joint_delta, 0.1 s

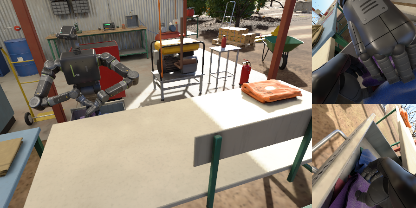R joints 49 27 -72 121 42 -66 -10, 342 36 728, 22 -3 -97, 3 100 -2, 35, tips 15 22 124, 21 72 125, 4 72 125, -13 72 121, -28 75 109. L joints 70 38 -85 100 88 -47 -39, 433 34 728, 5 -6 -100, 2 100 -5, 35, tips 15 -22 124, 21 -72 125, 4 -72 125, -12 -72 122, -28 -74 109. Torso joints 211. Base. Camera 1767 213 1516, -85 22 -48, 28 96 -6

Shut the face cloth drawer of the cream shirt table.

R501503505507505501502501t500500500i500500500m500500500r500500500l499500500 L505500501503503492506500t500500500i500500500m500500500r500500500l500499500 B500500500
